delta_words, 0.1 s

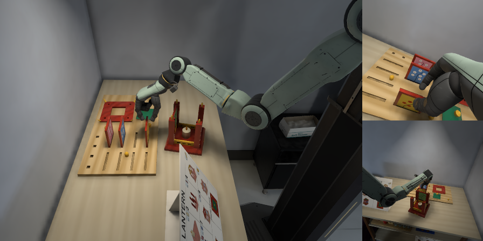R -119 697 813, -4 98 -20, -100 -2 10, 11, tips 19 35 149, 21 78 151, 8 52 88, -13 48 80. Base. Camera 846, 2 66 75, 100 -3 0

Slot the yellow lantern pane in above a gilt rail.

R down 2 away 1 tipaway 0 close 1t500500500i500500500m500500501r500500500 B500500500
